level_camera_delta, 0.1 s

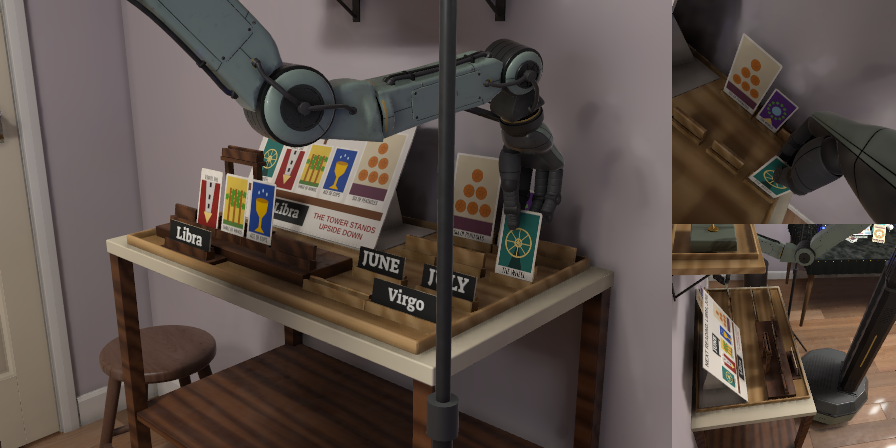R 285 338 1193, -13 98 -12, 65 17 74, 0, tips 20 47 149, 27 64 150, 5 65 150, -16 61 145. Base. Camera 1272, -1 27 96, 100 3 0

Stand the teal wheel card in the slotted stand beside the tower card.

R500500500t501510497i499496498m500498499r500500500
